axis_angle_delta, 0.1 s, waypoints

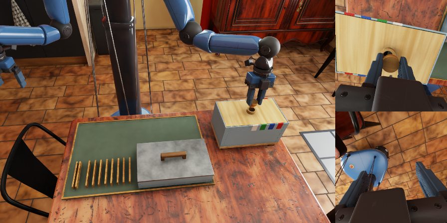R 364 -375 202, 0 0 -100, 0 -100 0, 94. L 385 662 218, 17 3 -98, 19 -98 1, 32. Base. Camera 1110 353 843, -71 -4 -70, -8 100 2

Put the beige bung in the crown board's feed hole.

right position: 0.0 -0.1 -0.1
left position: -0.1 0.5 -0.4; rotation: 0.61 -0.61 0.51 0.6; gripper: 0.0
base: 0.0 0.0 0.0
